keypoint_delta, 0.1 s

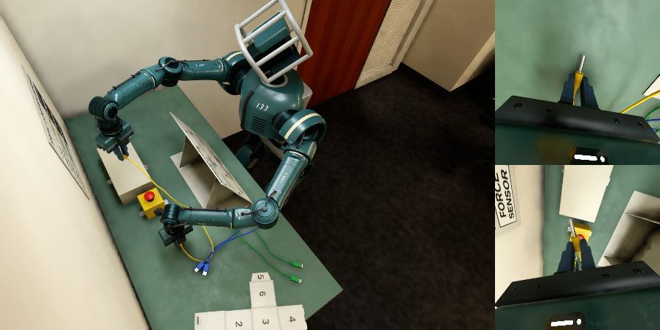R -386 803 655, 0 100 -1, 50 1 87, 12. L -196 1065 454, -1 100 0, 80 1 60, 13. Base. Camera 1089, 5 79 62, 100 -6 0

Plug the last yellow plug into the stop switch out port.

R499498501499500515485500494 L495480490485500498510500507 B500500500
